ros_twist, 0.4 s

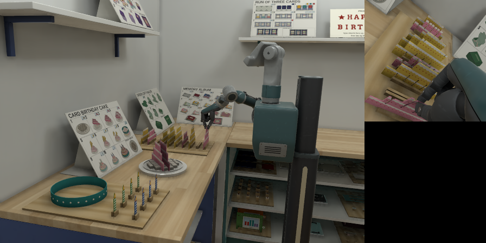R 369 -341 128, 7 -1 -100, 99 -11 7, 0, tips 15 38 124, 17 51 125, 7 44 70, -10 40 62, -21 40 56. Base. Camera 84 1333 504, 24 -95 -20, -97 -25 2

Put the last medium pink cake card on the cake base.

twist: {linear: {x: 0.002, y: 0.006, z: 0.175}, angular: {x: 0.00, y: 0.00, z: 0.00}}
gripper: {position: 0.000}
thumb: {thumb_x: 0.000, thumb_y: 0.000, thumb_z: 0.000}
index: {index_x: 0.000, index_y: 0.000, index_z: 0.000}
middle: {middle_x: 0.000, middle_y: 0.000, middle_z: 0.000}
ring: {ring_x: 0.000, ring_y: 0.000, ring_z: 0.000}
little: {little_x: 0.000, little_y: 0.000, little_z: 0.000}
cmd_vel: {linear: {x: 0.000, y: 0.000}, angular: {z: 0.000}}
